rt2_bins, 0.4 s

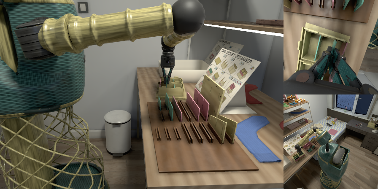R 655 85 95, 1 -1 -100, -96 29 -1, 3. Base. Camera 299 -1028 460, 17 91 -37, 98 -18 1

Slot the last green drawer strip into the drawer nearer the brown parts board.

0 128 128 120 128 128 128 255 128 128 128
